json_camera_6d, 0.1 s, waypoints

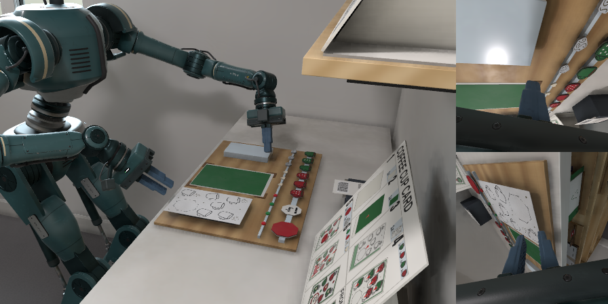R -157 86 1126, 76 53 37, -65 61 46, 20. L 121 -11 1366, 4 99 -13, 94 -8 -34, 0. Base. Camera 588, 3 -92 -39
{"right": {"position": [-0.157, 0.086, 1.126], "rotation": [-0.024, 0.592, -0.806, -0.647, 0.605, 0.464], "gripper": 0.020}, "left": {"position": [0.121, -0.011, 1.366], "rotation": [0.351, 0.103, 0.931, 0.935, -0.081, -0.344], "gripper": 0.000}, "base": [0.000, 0.000, 0.000]}

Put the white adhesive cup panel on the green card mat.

{"right": {"position": [-0.157, 0.086, 1.126], "rotation": [-0.026, 0.591, -0.806, -0.647, 0.605, 0.465], "gripper": 0.020}, "left": {"position": [0.120, -0.012, 1.366], "rotation": [0.352, 0.107, 0.930, 0.935, -0.091, -0.343], "gripper": 0.000}, "base": [0.000, 0.000, 0.000]}
